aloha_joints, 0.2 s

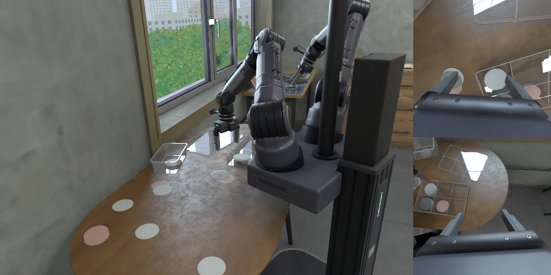R joints 71 9 28 95 14 57 -88, 398 -474 1064, 43 27 -86, 54 -84 0, 88. L joints -59 71 -49 98 44 44 -9, 442 2 851, 0 0 -100, -6 -100 0, 110. Torso joints 549. Base. Camera -460 919 1398, 70 -61 -37, -68 -73 -6
[-1.029, 1.231, -0.860, 1.704, 0.775, 0.763, -0.162, 1.00, 1.246, 0.160, 0.484, 1.666, 0.249, 0.992, -1.528, 0.80, 0.549, 0.000, 0.000, 0.000]

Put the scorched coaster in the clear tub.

[-1.018, 1.195, -0.877, 1.826, 0.830, 0.698, -0.131, 0.85, 1.246, 0.161, 0.484, 1.667, 0.249, 0.991, -1.528, 0.80, 0.550, 0.000, 0.000, 0.000]
